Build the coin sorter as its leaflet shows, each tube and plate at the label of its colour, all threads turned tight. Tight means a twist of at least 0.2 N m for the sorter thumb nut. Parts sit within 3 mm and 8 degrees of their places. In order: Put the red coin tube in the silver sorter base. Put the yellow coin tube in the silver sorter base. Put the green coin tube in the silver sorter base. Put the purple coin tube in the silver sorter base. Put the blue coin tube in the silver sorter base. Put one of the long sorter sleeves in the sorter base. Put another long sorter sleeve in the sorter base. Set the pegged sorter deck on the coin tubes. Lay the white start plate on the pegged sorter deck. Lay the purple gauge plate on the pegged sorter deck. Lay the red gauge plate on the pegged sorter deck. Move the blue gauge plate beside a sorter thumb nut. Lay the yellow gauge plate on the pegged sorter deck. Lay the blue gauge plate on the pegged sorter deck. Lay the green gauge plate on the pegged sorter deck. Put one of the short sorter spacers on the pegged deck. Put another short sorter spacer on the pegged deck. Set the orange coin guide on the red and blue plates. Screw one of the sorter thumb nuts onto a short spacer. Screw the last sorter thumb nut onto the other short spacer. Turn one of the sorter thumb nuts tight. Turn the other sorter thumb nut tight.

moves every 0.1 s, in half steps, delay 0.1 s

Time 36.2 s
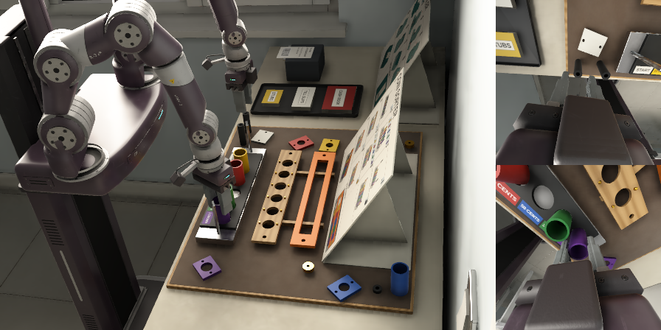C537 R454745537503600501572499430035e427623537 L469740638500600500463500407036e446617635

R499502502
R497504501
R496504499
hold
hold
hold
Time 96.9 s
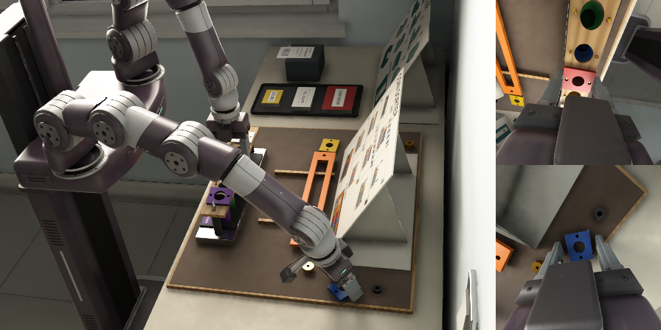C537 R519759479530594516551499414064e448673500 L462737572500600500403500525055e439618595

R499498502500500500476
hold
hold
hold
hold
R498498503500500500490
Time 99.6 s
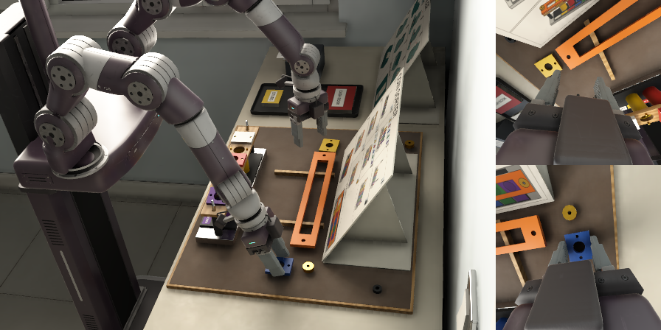C537 R486757497534594491475499403046e434643516 L513743595500600500419499441066e466635609

L545526551501426498500
L545530548501436498500
L538534543501448498500
L522534528501470498500
L509528511499488497500
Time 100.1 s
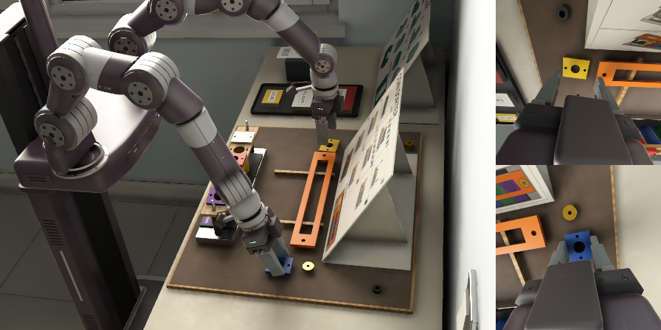C537 R487757498534594490475499403046e435643516 L525751608499600500464500407066e474646616

L501516503
hold
hold
hold
hold
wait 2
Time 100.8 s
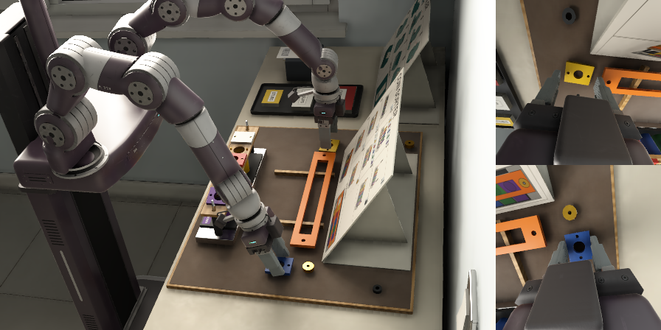C537 R487757498534594490475499403046e435643516 L525754608500600500466500406066e476649617

R498500499 L498498499
hold
hold
L497498501
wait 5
R496502502 L497512501
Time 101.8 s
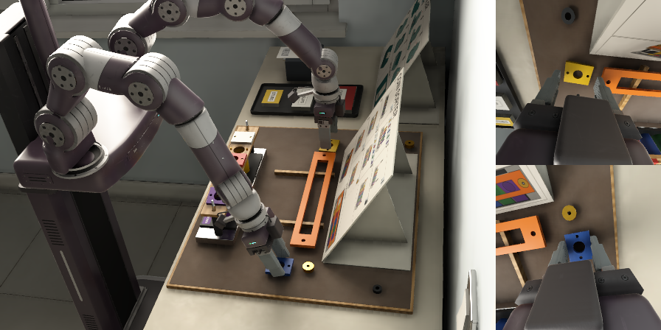C537 R487757497534594490475499403046e435643516 L525754608500600500466500406066e476649617

R493508503502500501500 L499524502
R494508501 L499528502
R497506501 L499524502
L498514499
hold
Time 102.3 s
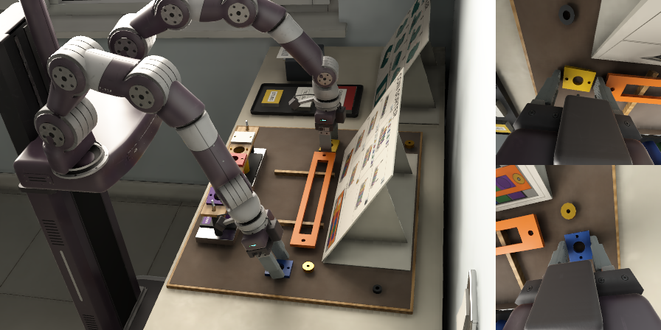C537 R486759497533594491475500403046e435645516 L525760608500600500466500406066e477653617

hold
L499496502500500500482
hold
L497498501
hold
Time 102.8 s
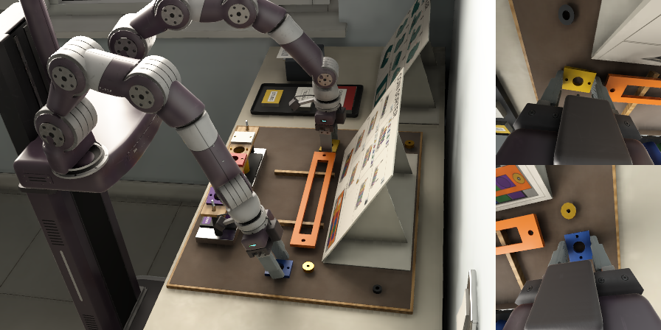C537 R486759498533594491475500403046e435645516 L525761608500600500466500406056e477654617

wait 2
R497498501500500500510 L499498502500500500490
R497496501500500500508 L499496502
R498486499 L497484501
R498476499500496500500 L491468499501502498500
R497476501494478505500 L471448500500510500500
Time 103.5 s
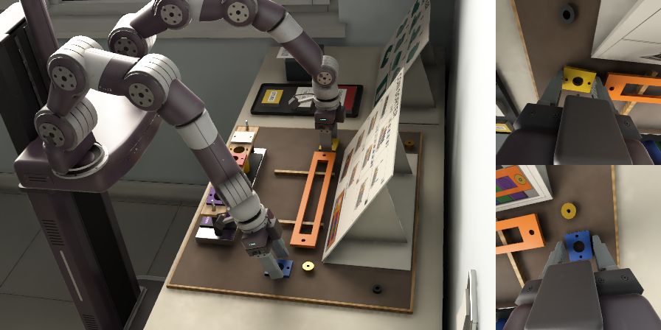C537 R486758497533594491475500403054e435644516 L525759608500600500466500406055e477653617

R494482501489460512500 L448434498500522500500
R494490501486446517500 L425434497500544500500
R494494501486438517500 L409440495501562503500
R494496501487434518500 L404446492501570503500
R494494501489434519500 L403448489501572503500
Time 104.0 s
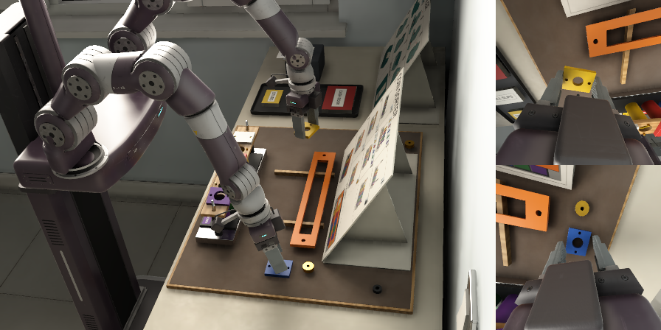C537 R485754498524597494520489403054e441637513 L508743607502600500435501424055e466633616

R494494501490434518500 L402450481501572503500
R497494501491434516500 L402454469501572503500
R497494501494434515500 L404462456501572503500
R497496501497434515500 L409468445501572503500
R500498500499434516500 L414474438501572503500
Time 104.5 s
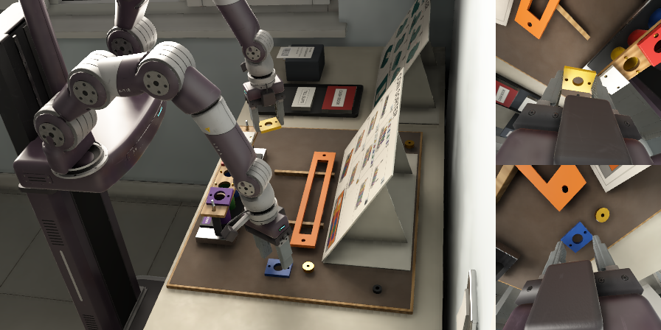C537 R484753498511599497574490434054e444637513 L483732599501600500402501480055e449617613

R500500500500436514520 L418478436499568502500
R499504502500448510500 L429492444499550502500
R499504502500464507500 L446506455499530502500
R499502502499482504500 L467520474499514502500
L485526490
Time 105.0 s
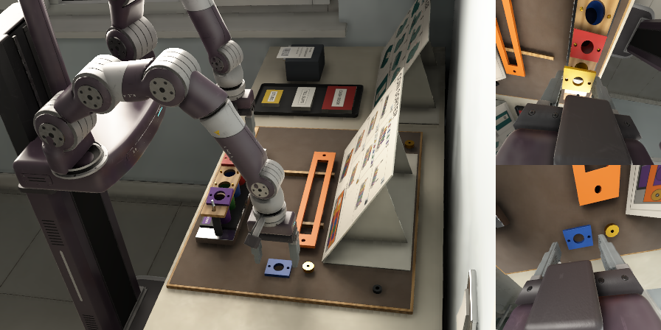C537 R485754498501600499597499474074e446641513 L466730585501600501403501525055e437612605

L495518497
hold
L497500501
hold
hold
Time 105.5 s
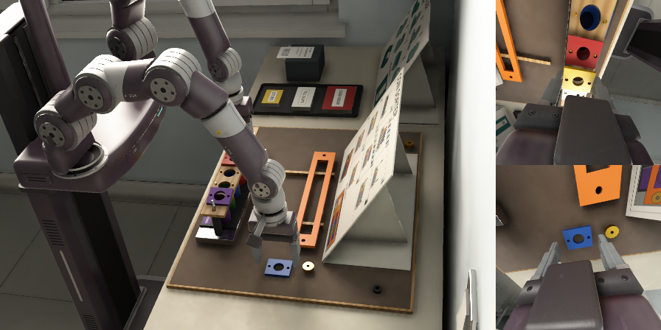C537 R485754498501600499597499475074e446641513 L465733584501600500403501525055e439614603

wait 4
L501498503
R499498502
L499500502
hold
hold
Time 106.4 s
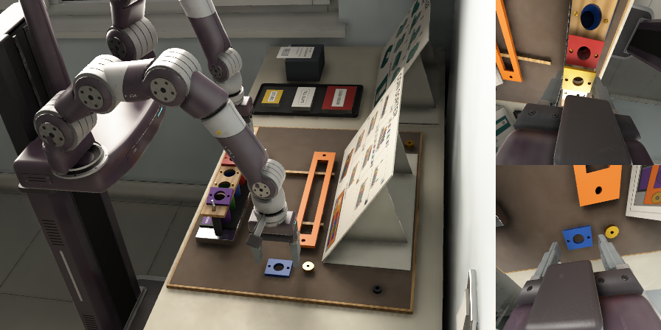C537 R485754498501600499597499475074e446641513 L465733584501600500403501525055e439614603

hold
R499512502500498500500 L497502501
R497524501 L496508502
R497528501 L499512502
R500522500 L499512502
R499514502 L499512502
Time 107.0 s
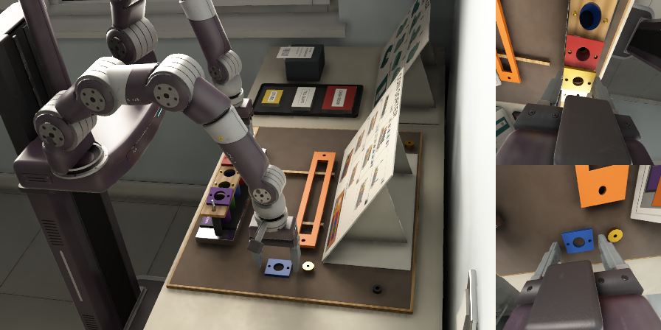C537 R484759498500600499597500476074e447644512 L465735584501600500403500525055e440615602

L499510502
hold
hold
R499498502500500500475
hold
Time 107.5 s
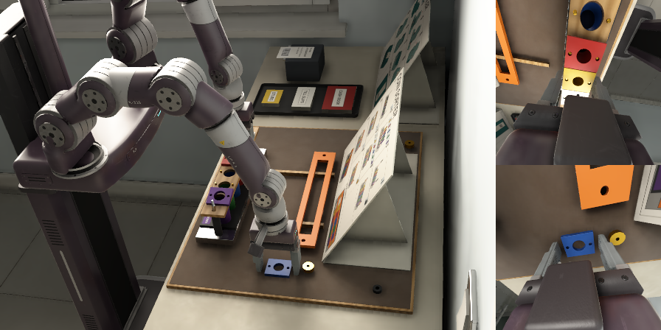C537 R484761498501600499597499476074e448646512 L465737584501600500403501525055e441617601

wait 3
R499498502500500500490
hold
hold
L499500502500500500510
R499496502 L499496502500500500507
R499484504 L501482503
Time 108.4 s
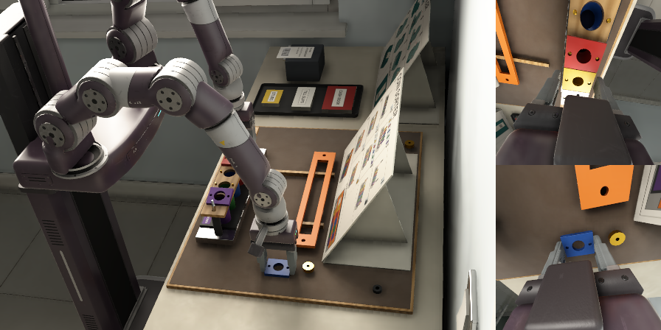C537 R485761498500600499597500476056e448646512 L465737584500600500403500525065e441617601

R498468513 L504468505
R495454538 L518456513500498500500
R493448566 L537454523498494499500
R492442585 L563478539499482497500
R494440593 L585504549499468494511
